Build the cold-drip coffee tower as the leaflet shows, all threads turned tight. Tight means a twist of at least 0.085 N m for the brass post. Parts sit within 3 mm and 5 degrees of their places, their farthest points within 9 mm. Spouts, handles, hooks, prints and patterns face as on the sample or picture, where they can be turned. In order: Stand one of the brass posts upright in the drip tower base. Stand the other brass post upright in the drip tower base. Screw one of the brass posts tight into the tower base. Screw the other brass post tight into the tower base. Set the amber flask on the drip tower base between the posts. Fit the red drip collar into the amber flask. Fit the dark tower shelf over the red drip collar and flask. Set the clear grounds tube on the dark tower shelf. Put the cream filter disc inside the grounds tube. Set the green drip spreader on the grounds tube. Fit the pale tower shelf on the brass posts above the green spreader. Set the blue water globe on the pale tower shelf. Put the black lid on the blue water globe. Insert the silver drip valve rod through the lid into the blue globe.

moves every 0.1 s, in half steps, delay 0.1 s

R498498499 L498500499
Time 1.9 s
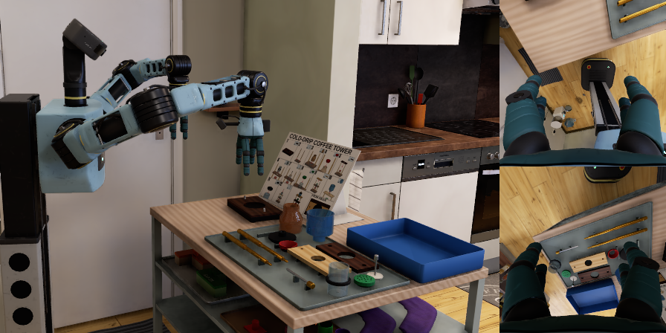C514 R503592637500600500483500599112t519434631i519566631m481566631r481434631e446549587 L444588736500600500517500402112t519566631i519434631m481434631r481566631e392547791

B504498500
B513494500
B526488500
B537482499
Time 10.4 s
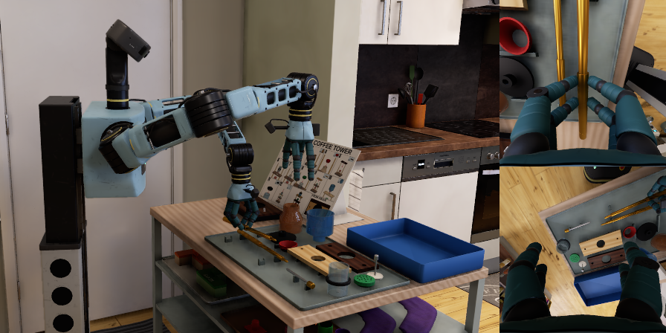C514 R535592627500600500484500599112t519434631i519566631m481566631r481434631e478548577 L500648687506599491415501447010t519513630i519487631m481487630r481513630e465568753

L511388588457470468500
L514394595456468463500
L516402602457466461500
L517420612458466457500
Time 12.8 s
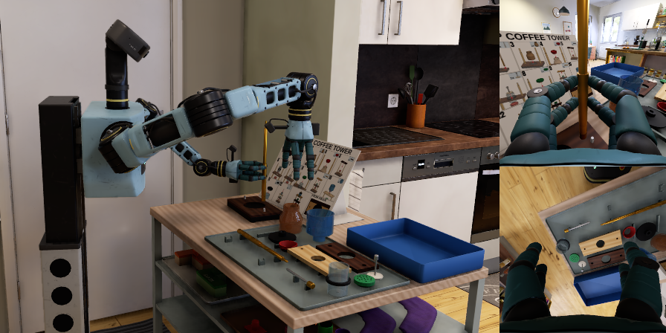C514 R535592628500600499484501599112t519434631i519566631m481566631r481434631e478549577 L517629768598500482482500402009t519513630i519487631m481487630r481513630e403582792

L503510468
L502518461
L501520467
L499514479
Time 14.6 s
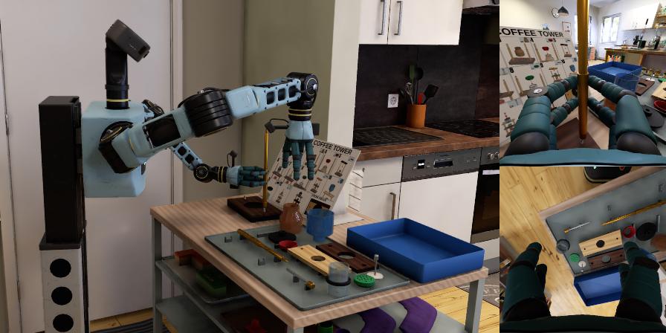C514 R535592628500600499484501599112t519434631i519566631m481566631r481434631e478549577 L518632762598499482482501402009t519513630i519487631m481487630r481513630e408583792

L496506501
L498510499
L498518499
L498520499
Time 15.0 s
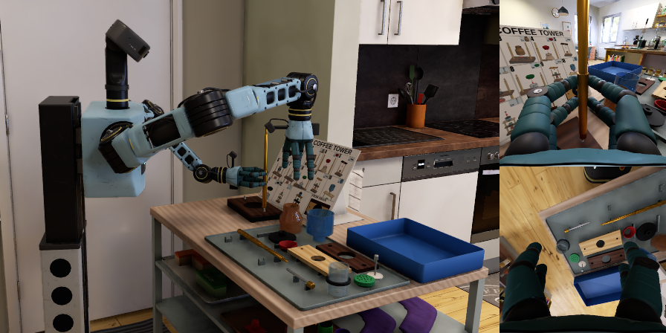C514 R535592628500600499484501599112t519434631i519566631m481566631r481434631e478549577 L518633762598500482482501402009t519513630i519487631m481487630r481513630e409584792

hold
Li500527485m500522489r500478490
L499500498
hold
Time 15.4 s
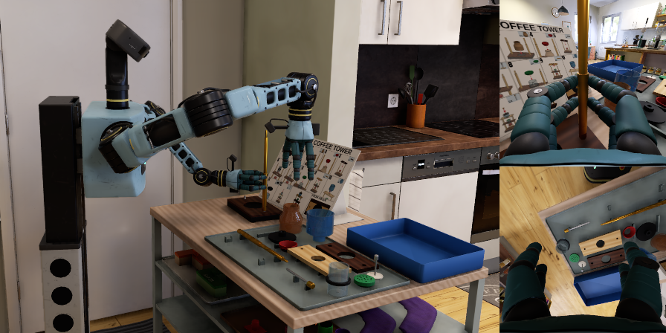C514 R535592628500600499484501599112t519434631i519566631m481566631r481434631e478549577 L518636762598500482482501402009t519513630i519487631m481487630r481513630e410584792

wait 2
Lt500492497i500514494m500512496r500489496
Lt500499500i500499500m500499500r500500499
Lt500502500i500498500m500498500r500502500
Lt500504500i500496500m500496500r500504500
L498498499t500506500i500494500m500494500r500506500
Lt500506500i500494500m500494500r500506500
Lr500504500
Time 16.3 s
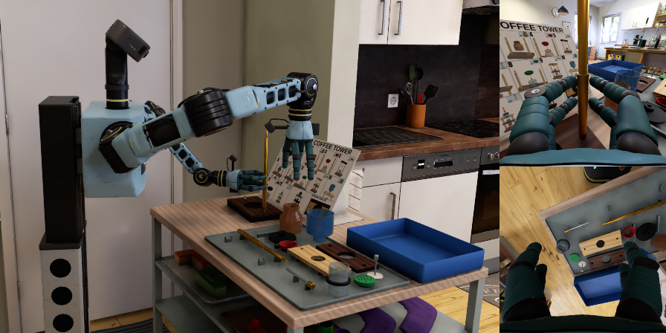C514 R535592628500600499484501599112t519434631i519566631m481566631r481434631e478549577 L518636762598499482482501402019t519518631i519483631m481483631r481518630e410584792

hold
hold
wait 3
L485496500
L464490505
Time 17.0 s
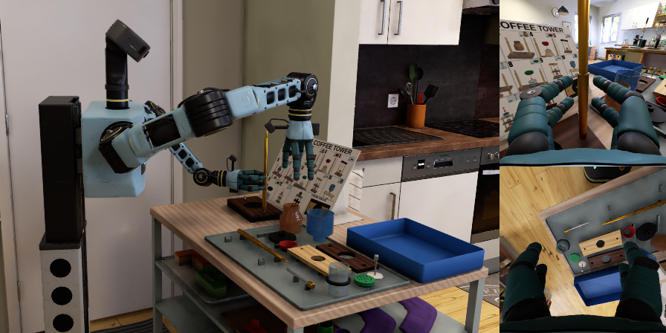C514 R535592628500600499484501599112t519434631i519566631m481566631r481434631e478549577 L518636762598499482482501402027t519522631i519478631m481479631r481522630e410584792

L439490502501502504500
L422494496505508512500
L424508473511518528500
L439528442518530546500
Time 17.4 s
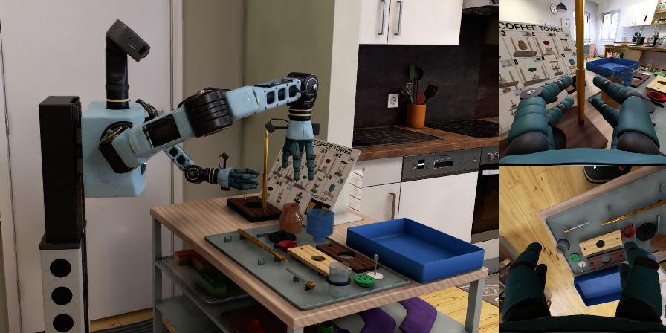C514 R535592628500600499484500599112t519434631i519566631m481566631r481434631e478549577 L508635762598504480480501402027t519522631i519478631m481479631r481522630e402583792

L458538426522536556500
L473536431521532551500
L480528445518526540500
L485522450514524533500
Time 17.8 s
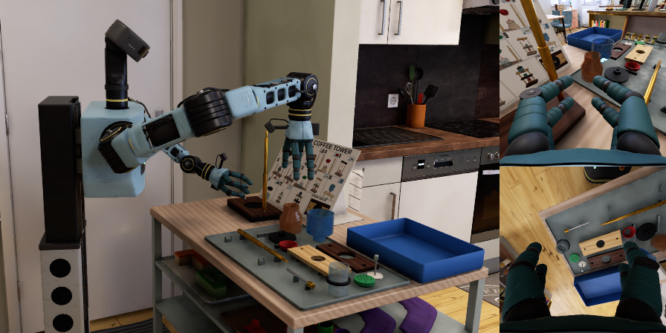C514 R535592628500600499484500599112t519434631i519566631m481566631r481434631e478549578 L501641752588533466463504407027t519522631i519478631m481479631r481522630e392581792

L485518455512522530500
L486520451514522533500
L486522428523530544500
L486524399535542555500
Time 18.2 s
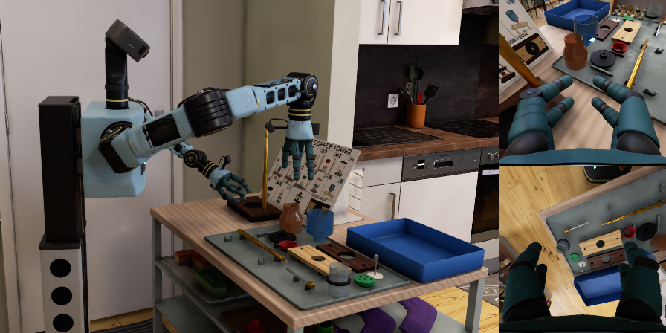C514 R535592628500600499484501599112t519434631i519566631m481566631r481434631e478549577 L499645744575551458450503413027t519522631i519478631m481479631r481522630e394581792

L492518376547550565500e637506498
L498508363554552567500
L510496358558548561500
L523486355558542555500
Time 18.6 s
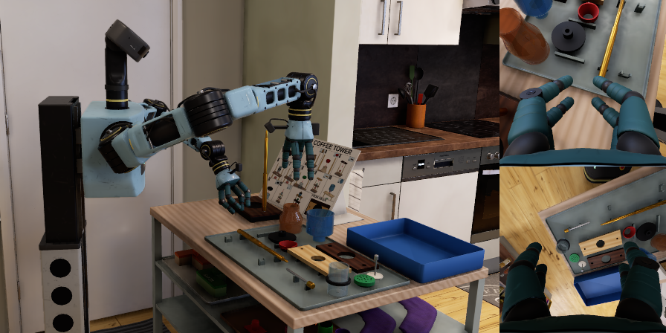C514 R535592628500600499484501599112t519434631i519566631m481566631r481434631e478549578 L497649724540583460428501431027t519522631i519478631m481479631r481522630e413581792

L536484359556536546500
L546488361552528537500e702474345
L550496377545522527500e660480338
L547506395536516520500e618488348
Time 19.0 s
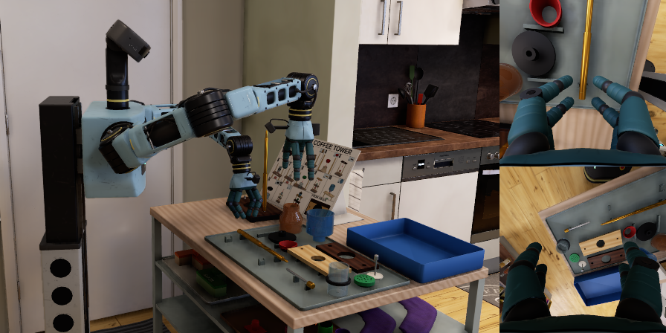C514 R535592628500600499484501599112t519434631i519566631m481566631r481434631e478549577 L503648702509598484416499446027t519522631i519478631m481479631r481522630e450579775

L540510420525510513500
L530510442519506507500
L518506465510504503500
L508504486
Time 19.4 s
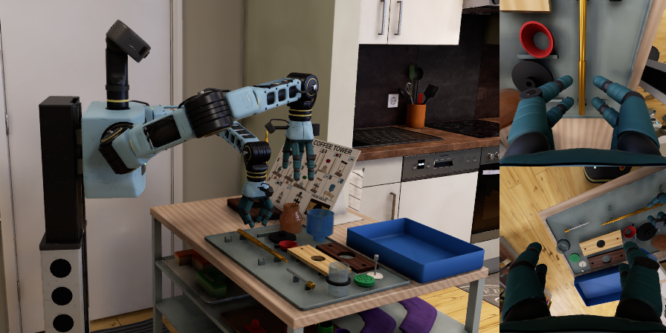C514 R535592627500600500484500599112t519434631i519566631m481566631r481434631e478549577 L510649689500600499413500451027t519522631i519478631m481479631r481522630e466578752

hold
hold
L498500501
hold
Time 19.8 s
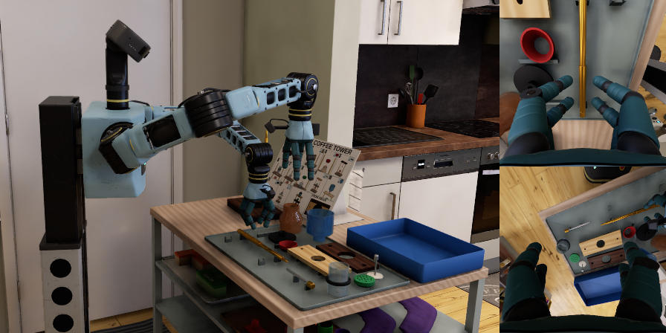C514 R535592627500600500484500599112t519434631i519566631m481566631r481434631e478549577 L511650688500600500412500452027t519522631i519478631m481479631r481522630e467578749

hold
hold
L497500503
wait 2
L497500503
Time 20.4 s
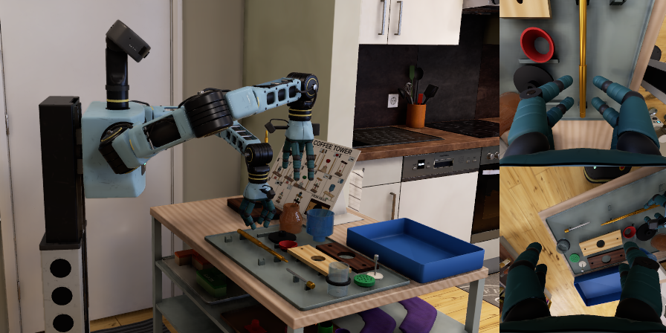C514 R535592627500600500484500599112t519434631i519566631m481566631r481434631e478549577 L511650688500600500412500452027t519522631i519478631m481479631r481522630e467578749

hold
L498500501
hold
L498510501
L496526505
L496546505502500501500
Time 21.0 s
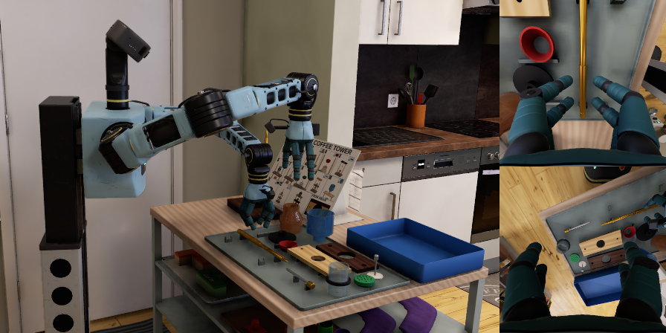C514 R535592627500600500484500599112t519434631i519566631m481566631r481434631e478549577 L511651688500600500412500452027t519522631i519478631m481479631r481522630e467578749

L496560505
L497560503
L497554503
L498538501
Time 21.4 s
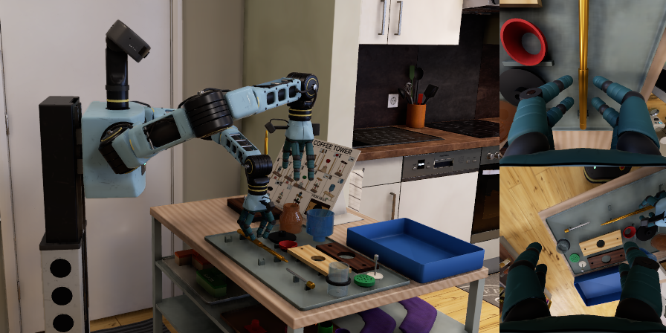C514 R535592627500600500484500599112t519434631i519566631m481566631r481434631e478549577 L511660689500600501412500452027t519522631i519478631m481479631r481522630e468582748

hold
hold
hold
hold
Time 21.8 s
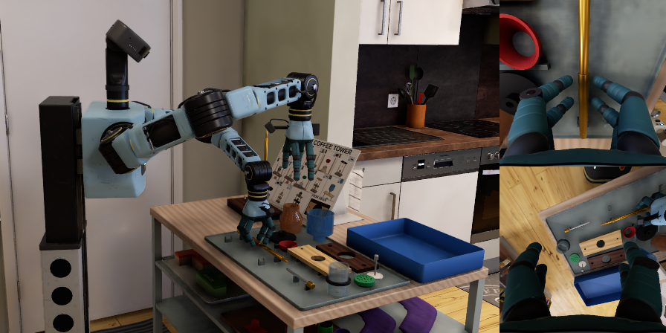C514 R535592627500600500484500599112t519434631i519566631m481566631r481434631e478549577 L511664689500600501412500452027t519522631i519478631m481479631r481522630e468585747

Lt500496500i500505500m500504500r500496500
L498500501
Lt500496500
Lt500496500i500505500m500504500r500496500
Lt500496500i500505500m500504500
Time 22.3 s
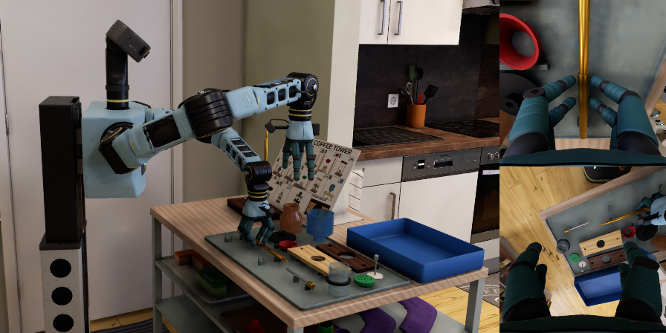C514 R535592627500600500484500599112t519434631i519566631m481566631r481434631e478549577 L511664689500600501412500452018t519517631i519483631m481482631r481518630e468585747

Lt500496500i500505500r500497500
Lt500501500i500500501m500504500r500497500
Li500500499m500504500r500496500
Lt500497499i500505498m500503499r500497499
Lt500490497i500515494m500512495r500488495
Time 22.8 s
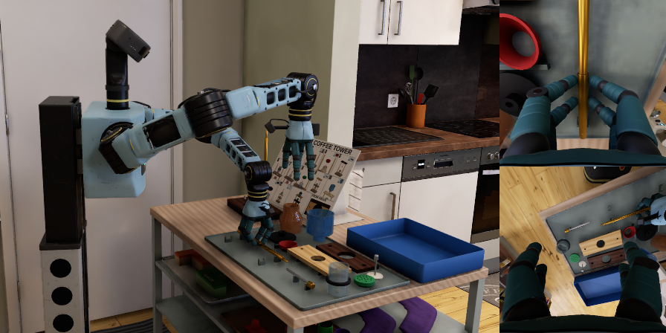C514 R535592627500600500484500599112t519434631i519566631m481566631r481434631e478549577 L511664689500600501412500452015t519516631i519485632m481486631r481515631e468585748

Lt500484494i500524489m500521490r500479490
L498494499t500484493i500526487m500524488r500476488
L498476499m500523488
L498456501
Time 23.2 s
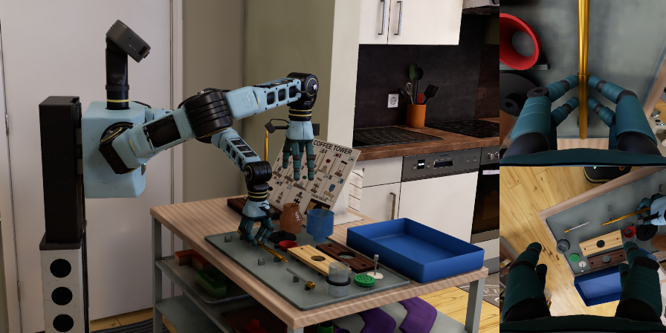C514 R535592627500600500484500599112t519434631i519566631m481566631r481434631e478549577 L511664689500600501412500452010t519514630i519487631m481488630r481514630e468585747

L498442501
L498444501
L498460501
hold
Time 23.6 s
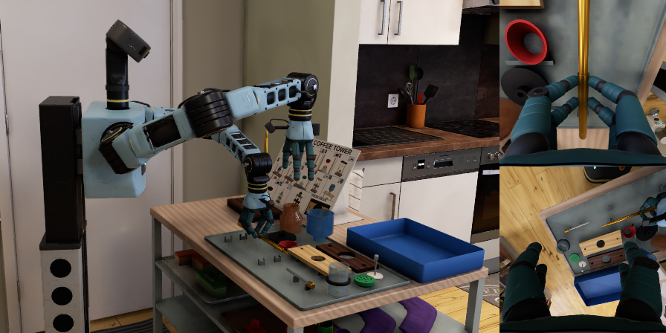C514 R535592627500600500484500599112t519434631i519566631m481566631r481434631e478549577 L511657689500600500412500452010t519513630i519488631m481488630r481514630e467581749

hold
hold
hold
L498496499
R496488501e503490503 L498488499e501490498
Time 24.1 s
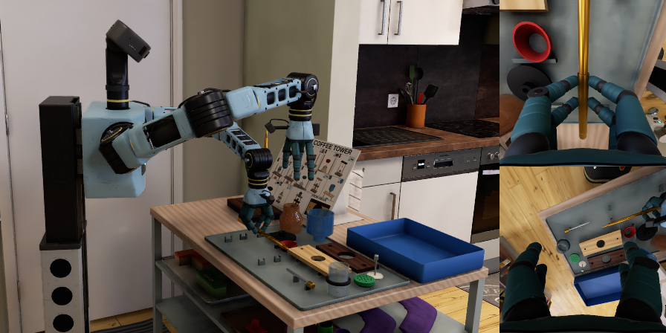C514 R535592627500600500484500599112t519434631i519566631m481566631r481434631e478549577 L511654689500600501412500452010t519513630i519488631m481488630r481514630e467580749

R496472501e503474503 L498472501e501474498
R498452501e503456505 L498454501e501456498
R498438501e502446507 L498438501e500444500
R498432501e502444507 L498432501e500442500
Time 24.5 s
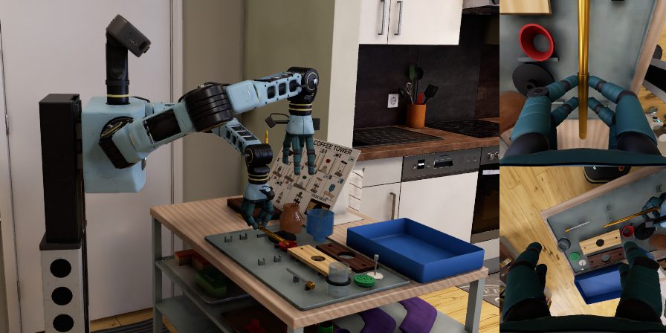C514 R535587627500600500484500599112t519434631i519566631m481566631r481434631e478545577 L511649689500600501412500452010t519513630i519488631m481488630r481514630e467577749

R496436501e503444505 L498434501e500442500
R496442501e503444505 L498440501e501444498
R496452501e503448503 L498452501e501450496
R498468501e504460501 L498468499e501464496
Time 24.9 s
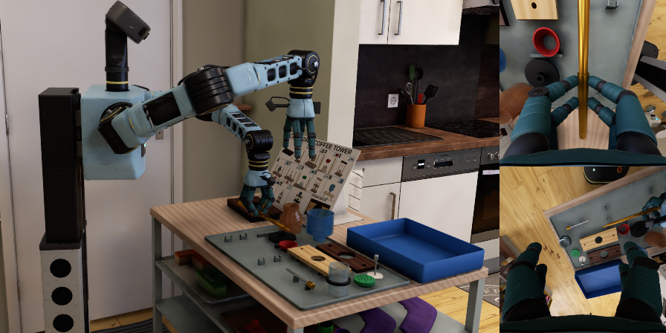C514 R535576627500600500484500599112t519434631i519566631m481566631r481434631e478536578 L511639689500600501412500452010t519513630i519488631m481488630r481514630e467567749

Le501482496
hold
L498498501
hold
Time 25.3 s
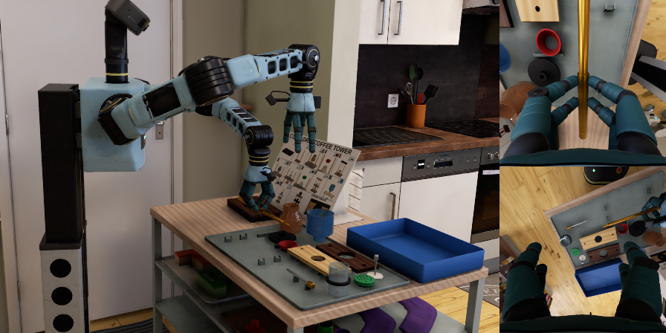C514 R535574627500600500484500599112t519434631i519566631m481566631r481434631e478531577 L511636689500600501412500452010t519513630i519488631m481488630r481514630e467562749

hold
L489490487488496499500
L482484468474492497500
L469474440456488494500
L460466419440484492500
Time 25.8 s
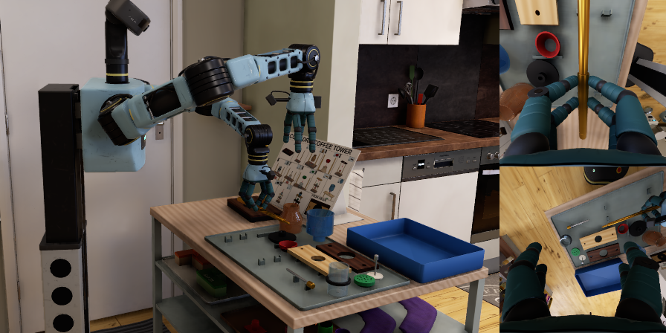C514 R535574627500600500484500599112t519434631i519566631m481566631r481434631e478531577 L510635687501600495413498450010t519513630i519488631m481488630r481514630e467562751

L451460400426480490500
L445454390416478490500
L446450392410476488500
L452446402406474487500
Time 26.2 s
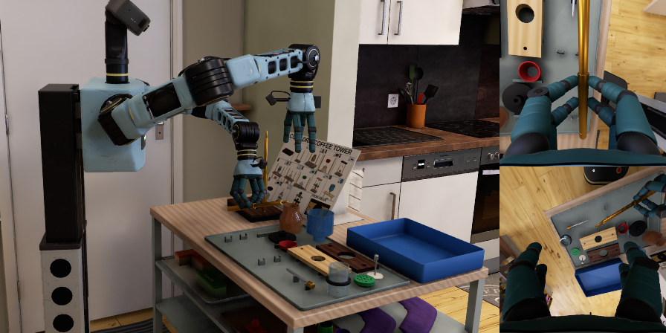C514 R535574627500600500484500599112t519434631i519566631m481566631r481434631e478531577 L503630671508591460418483445010t519513630i519488631m481488630r481514630e462567759

L463442430407464485500
L476438460411454484500
L489436503413446485500
L498438537417442486500
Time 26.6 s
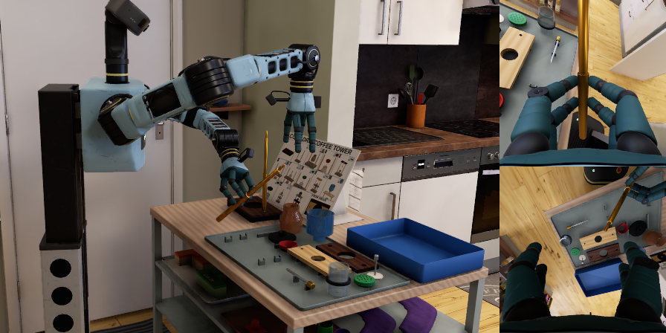C514 R535574627500600500484500599112t519434631i519566631m481566631r481434631e478531577 L498620656527559424427462444010t519513630i519488631m481488630r481514630e452579768

L507454572431440486500
L510468592446440485500
L516484610461438485500
L518496625468438487500
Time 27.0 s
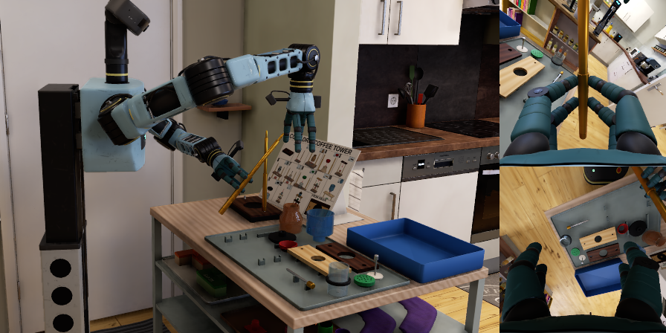C514 R535574628500600500484500599112t519434631i519566631m481566631r481434631e478531577 L499611665556523420441443442010t519513630i519487631m481488630r481514630e428600773

L516510641476436487500
L511518650482438489500
L505524650488440491500
L499528649498442493500
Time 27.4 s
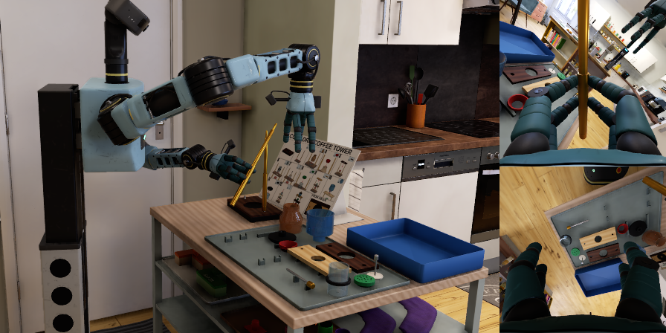C514 R535574627500600500484500599112t519434631i519566631m481566631r481434631e478531577 L503610686580507441458436435009t519513630i519487631m481488630r481514630e398615764

L493530647504444495500e385514398
L489532646507446496500e402508397
L485532645507446496500e420504397
L482532644507446498500e438504400
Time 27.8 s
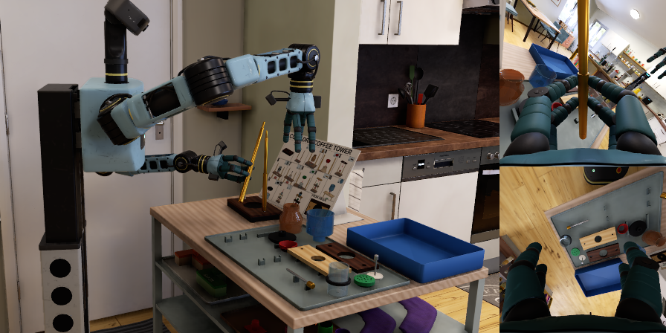C514 R535574628500600500484500599112t519434631i519566631m481566631r481434631e478531578 L503614711594503467476437426009t519513630i519487631m481488630r481514630e377617751

L480532644511448499500e453504404
L476530643516452500500e468504411
L472530642522454504500
L468528641526454505500
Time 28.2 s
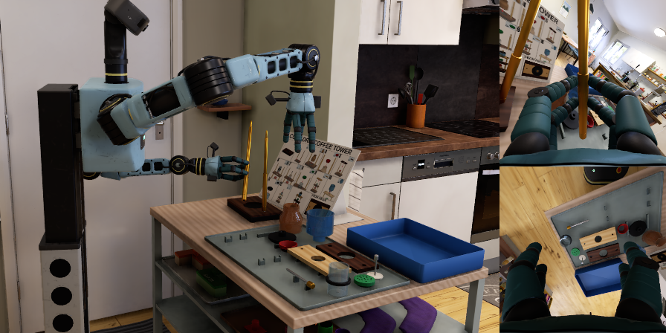C514 R535574627500600500484500599112t519434631i519566631m481566631r481434631e478531578 L500619735600503495497442419009t519513630i519487631m481488630r481514630e369617737

L468528641527452507500i500526486r500478489e508512417
L470526641529452508500e525518416
L474524642531452508500e545526419
L478524641534454511500
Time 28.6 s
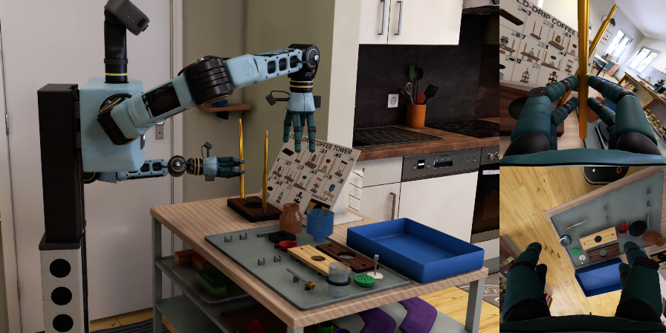C514 R535574628500600500484500599112t519434631i519566631m481566631r481434631e478531578 L496623759598504521521455413009t519513630i519488631m481488630r481514630e368618726

L485522641538454514500
L491520639541456517500e594534451
L498516630540458519500
L500514614537462518500
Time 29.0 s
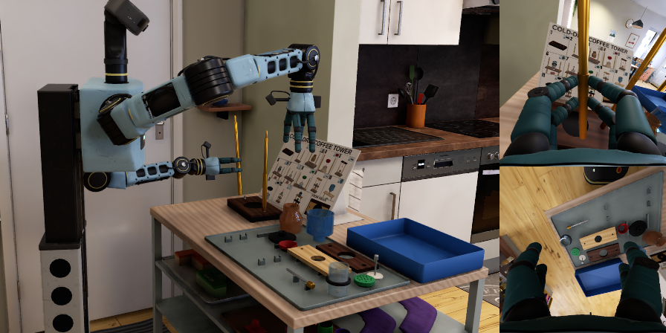C514 R535574627500600500484500599112t519434631i519566631m481566631r481434631e478531578 L493626782589504545545475414009t519513630i519488631m481488630r481514630e378623718

L502510592529468514500
L502508569522476512500
L500506546514484508500
L499504525
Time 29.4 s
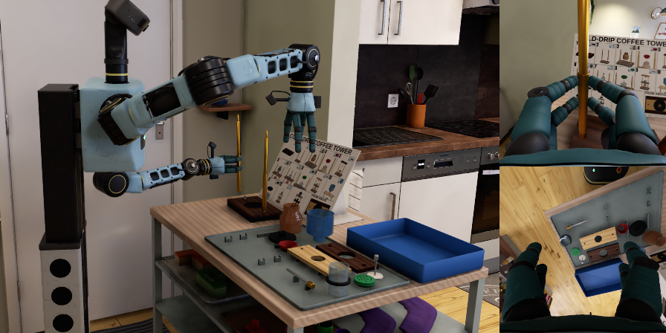C514 R535574628500600500484500599112t519434631i519566631m481566631r481434631e478531578 L494628800579501561561495421009t519513630i519488631m481488630r481514630e392627716

hold
hold
hold
L498498499
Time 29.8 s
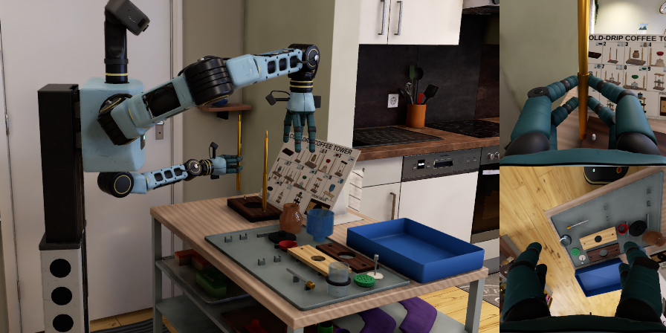C514 R535574628500600500484500599112t519434631i519566631m481566631r481434631e478531577 L494629803577500564564499423009t519513630i519488631m481488630r481514630e395627716

hold
hold
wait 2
L515502490502500501500
L530508481
